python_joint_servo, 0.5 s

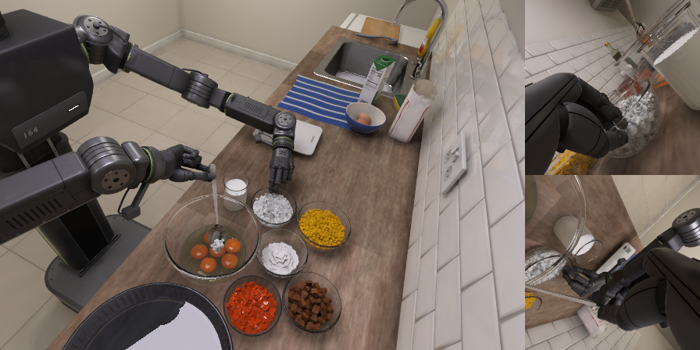R joints 91 41 -86 106 -84 35 70, 566 7 215, 83 49 -27, -56 67 -49, 0, tips 12 33 105, 22 41 105, 6 45 105, -9 36 47, -18 35 43. L joints 56 30 -40 44 122 -68 -86, 657 180 47, 22 -57 -79, -26 74 -61, 1, tips 13 -33 104, 20 -46 105, 5 -46 105, -9 -36 47, -18 -35 43. Torso joints 744. Camera 798 -341 664, -22 65 -73, 90 42 10
right.servo_j([1.596, 0.714, -1.507, 1.848, -1.465, 0.611, 1.226])
right.gripper.move(0.000)
right.move_thumb(0.012, 0.033, 0.105)
right.move_index(0.022, 0.041, 0.105)
right.move_middle(0.006, 0.045, 0.105)
right.move_ring(-0.009, 0.036, 0.047)
right.move_little(-0.018, 0.035, 0.043)
left.servo_j([0.973, 0.516, -0.690, 0.774, 2.132, -1.192, -1.508])
left.gripper.move(0.001)
left.move_thumb(0.013, -0.033, 0.104)
left.move_index(0.020, -0.046, 0.105)
left.move_middle(0.005, -0.046, 0.105)
left.move_ring(-0.009, -0.036, 0.047)
left.move_little(-0.018, -0.035, 0.043)
torso.move(0.744)

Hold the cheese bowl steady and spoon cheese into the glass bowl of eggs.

right.servo_j([1.374, 0.745, -1.245, 1.618, -0.940, 0.718, 0.869])
right.move_thumb(0.015, 0.051, 0.097)
right.move_index(0.017, 0.031, 0.100)
right.move_middle(0.005, 0.039, 0.102)
left.servo_j([0.972, 0.516, -0.689, 0.776, 2.133, -1.192, -1.508])
left.gripper.move(0.000)
left.move_thumb(0.013, -0.043, 0.100)
left.move_index(0.019, -0.040, 0.103)
left.move_middle(0.005, -0.041, 0.102)
left.move_ring(-0.009, -0.035, 0.047)
